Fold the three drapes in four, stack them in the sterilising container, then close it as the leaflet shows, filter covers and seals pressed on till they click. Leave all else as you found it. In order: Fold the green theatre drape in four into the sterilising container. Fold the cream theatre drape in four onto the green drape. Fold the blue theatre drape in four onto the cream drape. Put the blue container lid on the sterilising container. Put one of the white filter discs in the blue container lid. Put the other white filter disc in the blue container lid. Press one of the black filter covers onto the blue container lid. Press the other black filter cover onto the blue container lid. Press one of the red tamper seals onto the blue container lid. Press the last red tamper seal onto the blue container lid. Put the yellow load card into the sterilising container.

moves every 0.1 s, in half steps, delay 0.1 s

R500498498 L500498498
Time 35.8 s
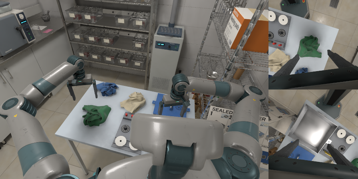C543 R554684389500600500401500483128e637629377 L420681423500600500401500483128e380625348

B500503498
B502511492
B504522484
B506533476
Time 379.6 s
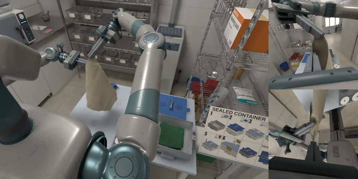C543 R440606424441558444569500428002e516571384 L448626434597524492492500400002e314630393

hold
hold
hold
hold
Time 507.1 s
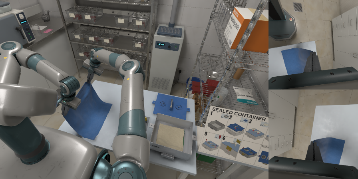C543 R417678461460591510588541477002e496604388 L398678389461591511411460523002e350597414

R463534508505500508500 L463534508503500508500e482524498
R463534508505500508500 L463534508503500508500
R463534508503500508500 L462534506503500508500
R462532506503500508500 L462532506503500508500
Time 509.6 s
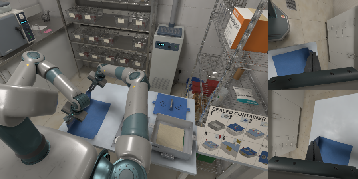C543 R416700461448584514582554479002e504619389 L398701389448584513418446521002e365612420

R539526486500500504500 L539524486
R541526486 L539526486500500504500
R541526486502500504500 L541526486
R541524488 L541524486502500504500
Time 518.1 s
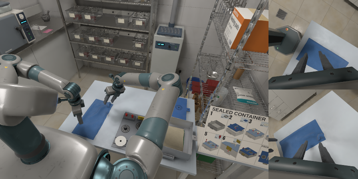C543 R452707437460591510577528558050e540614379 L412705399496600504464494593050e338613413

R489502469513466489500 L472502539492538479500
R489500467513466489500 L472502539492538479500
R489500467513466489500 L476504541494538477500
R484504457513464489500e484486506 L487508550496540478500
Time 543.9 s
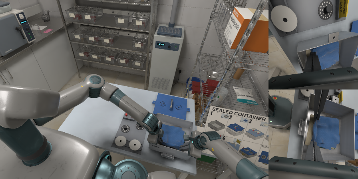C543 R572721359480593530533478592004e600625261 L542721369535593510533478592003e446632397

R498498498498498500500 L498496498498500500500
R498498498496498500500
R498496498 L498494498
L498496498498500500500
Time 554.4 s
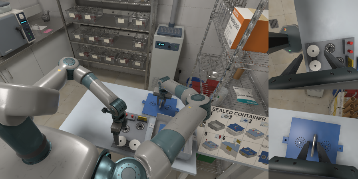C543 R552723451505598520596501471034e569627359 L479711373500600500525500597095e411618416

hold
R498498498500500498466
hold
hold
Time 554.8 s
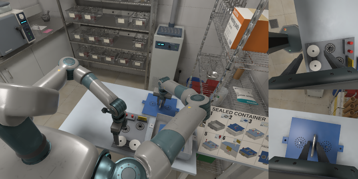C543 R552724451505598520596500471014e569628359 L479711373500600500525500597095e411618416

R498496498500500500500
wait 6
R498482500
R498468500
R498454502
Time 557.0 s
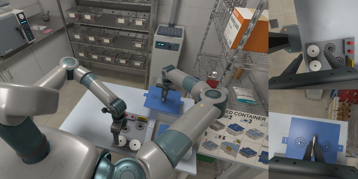C543 R554697443506598520596500471011e576613351 L479711373500600500525500597095e411618416

R508486413500502500500
R507492407
R509494403
R509496403
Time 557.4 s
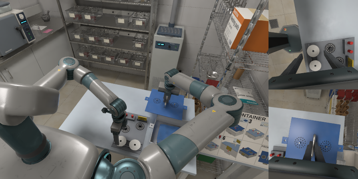C543 R556695430506598521596500471011e584610341 L479711373500600500525500597095e411618416

R509496403
R507496403e535498428
R507496403
R507496403
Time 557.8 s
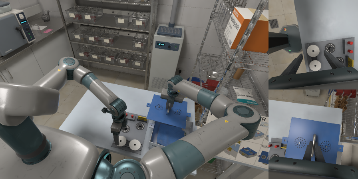C543 R558695416506598521596500470011e591610328 L479711373500600500525500597095e411618416

R507496403
R509498403
R507498405498502500500
R506504417
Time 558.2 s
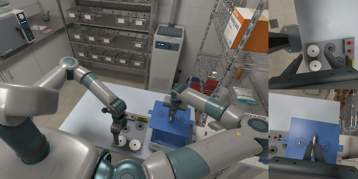C543 R560695399506598521596500470011e596611315 L479711373500600500525500597095e411618416

R504508433
R501512444e508508461
R499516450e508508463
R499514450e508508461
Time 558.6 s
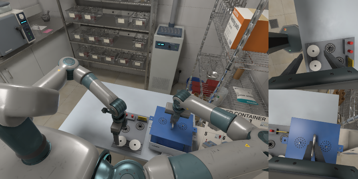C543 R560697390506598520595500470011e599613305 L479711373500600500525500597095e411618416

R499514452e508510461
R500510464
R498504478
hold
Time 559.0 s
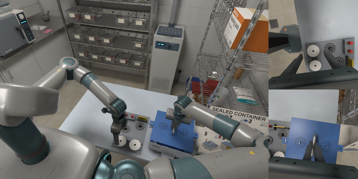C543 R561700382506598520595500470011e600614298 L479711373500600500525500597095e411618416

hold
hold
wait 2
R498496498
R498498498
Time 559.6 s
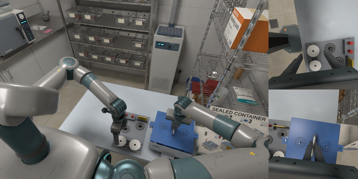C543 R561700381506598520595500470011e600614298 L479711373500600500525500597095e411618416

R498502498
R498504498
R496506498
R496506498
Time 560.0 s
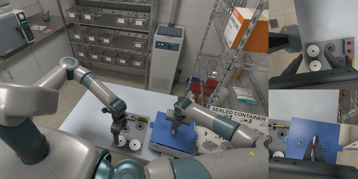C543 R561701381506598520595500470011e600615298 L479711373500600500525500597095e411618416

R498504496
R498504498
R498504498
R498506498
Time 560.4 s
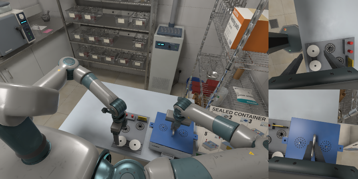C543 R561703381506598520595500470011e600615298 L479711373500600500525500597095e411618416

R498506498
R498506498
R498506498
R496506498
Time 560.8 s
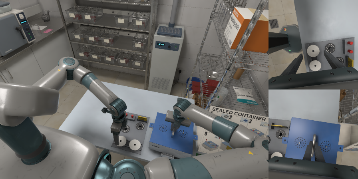C543 R561704381506598520595500469011e600616299 L479711373500600500525500597095e411618416

R496506498
R498496498
hold
hold
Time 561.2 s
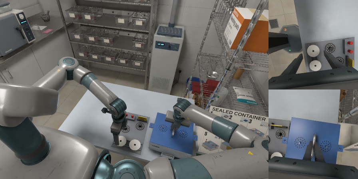C543 R561704381506598520595500469011e600616299 L479711373500600500525500597095e411618416

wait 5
R496498498
R496500498
R496502498
hold
R498504498
R498506498
R498508498
R498510498
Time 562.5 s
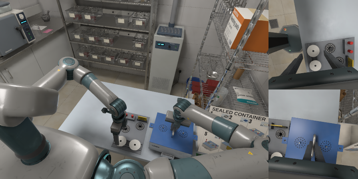C543 R561704381506598520595500469011e600616299 L479711372500600500525500597095e411618416

R498512498
hold
R498514498
R498516498
R498496500
R498496498
hold
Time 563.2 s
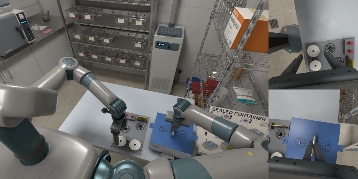C543 R561704381506598520595500469011e600616299 L479711372500600500525500597095e411618416

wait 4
R496496498500500500500
R494496499
hold
hold
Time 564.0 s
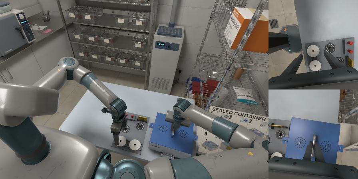C543 R561704381506598520595500469011e600616298 L479711373500600500525500597095e411618416

R496496496
hold
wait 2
R498498498500500500523
hold
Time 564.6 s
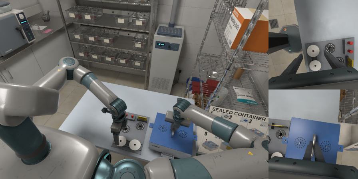C543 R561704381506598520595500469011e600616298 L479711373500600500525500597095e411618416

hold
hold
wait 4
R496476496 L482486506
R493454493 L467472513
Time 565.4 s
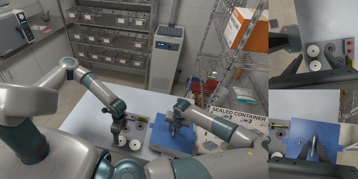C543 R561705381506598520595501469034e600616298 L479711373500600500525500597095e411618416

R491434491 L454460519
R491430491 L452458519
R493448493 L463468514
R496470496
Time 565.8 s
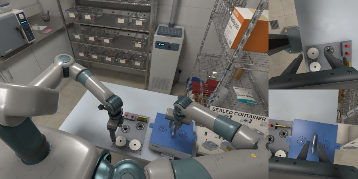C543 R560697380506598520595501469034e601614296 L473706375500600500525500597095e404615418

hold
hold
hold
hold
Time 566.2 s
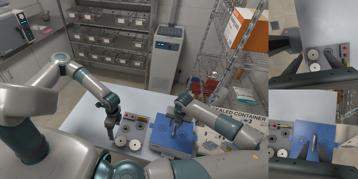C543 R560693380506598520595501469034e601613296 L471704376500600500525500597095e402613419

R482494496498486498540 L479492508499500492493
R465494491496472496540 L464486520497500486500
R453492491495460494540e495484527 L449480531496500480493
R445492489493456495520e495486531 L443478536494500478500
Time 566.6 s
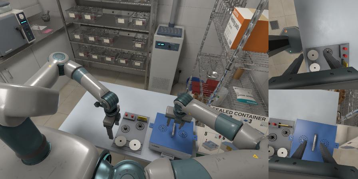C543 R559693380505598520596500472058e601613297 L470704377502600500525500597088e397613420

R445492489493456495500e492486537 L441478534494500476493
R447494487491456495500e494490537 L443478534494500476500
R448496487491454495500e494490537 L443478534494500476493
R448494487491454495500e490488541 L443478534494500478500
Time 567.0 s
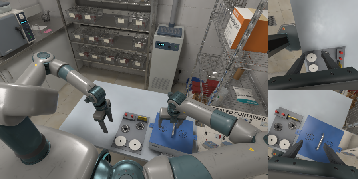C543 R550692378504598517600496499093e600611302 L460700383515599496525500597074e376614421

R447494487491454495500 L441478534496500478493
R447492489493456495500 L441478534496500478500
R447492489493456495500 L441476534496500476493
R446494487494456497500 L443476536494500477500e371508458
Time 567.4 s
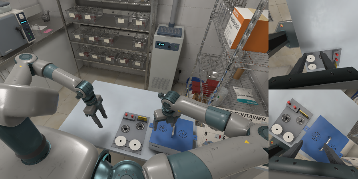C543 R543692377503599514598494521093e598609308 L453698388526596493525500597060e354615418

R444500485492456497500 L451482533494500478497
R442508484492456499500 L459488530494500478500
R440514484492456499500 L465492530494500480500
R440516484494456501500 L468494527494500480500
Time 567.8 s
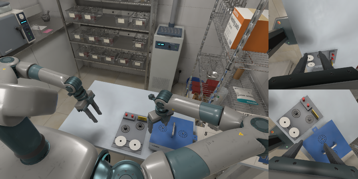C543 R533691375502599510588493547093e596608315 L443694394539592490525500597050e335617412

R440516484494456501500e477494554 L469492529496500480500
R440516482494456501500e477496554 L468494527496498478500
R440514482494456499500 L468494527496498478500
R440514482494456499500 L468494527496500478500
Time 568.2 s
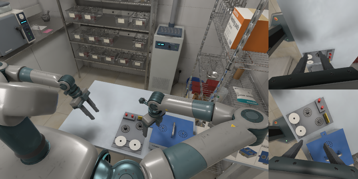C543 R524694372500600507574495567093e593607323 L439693399548587487525500597050e322621405

R442514484494456499500 L470492527494500480500
R442516484494456501500 L471492529494500480500
R442516482494456501500 L471492529494500480500
R444522481494458501500 L471494529496500480500
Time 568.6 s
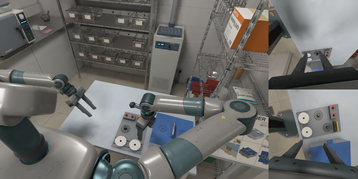C543 R515697370500600504555497583093e589607332 L434692404558580485525500597050e312624398

R448544483496462500500e466526560 L474494525496500482500
R454574486496468500500e466544560 L480496520497500486500
R458598486498472500500e467560557 L486496517497500488500
R465602489500474500500 L490498517497498490500
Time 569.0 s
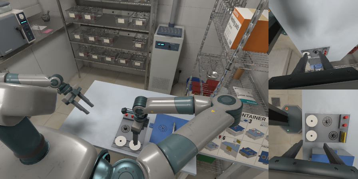C543 R506703367500600501536499593093e583611342 L429692408566574483525500597050e306627393

R475576490
L496500504
hold
hold
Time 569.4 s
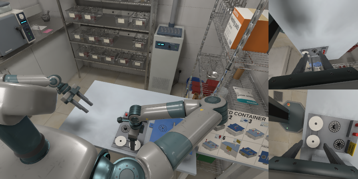C543 R501716366500600500525500597093e579620348 L428692411569570482525500597050e304628391

hold
hold
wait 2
R502500498 L504498498
R504500498 L506498495
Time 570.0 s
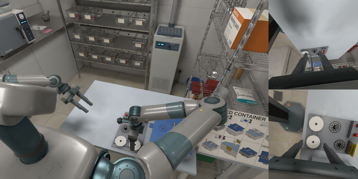C543 R501717366500600500525500597093e579620348 L428692411569570482524500597050e304628391

hold
hold
hold
hold
R502512498500498500491
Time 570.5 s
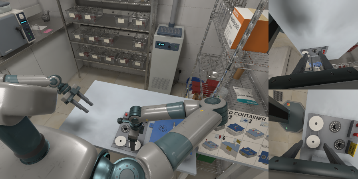C543 R502717366500600500525500597093e579620348 L428692410569570482524500597050e304628391

R502526498
R502536498
R502540498
R502540498
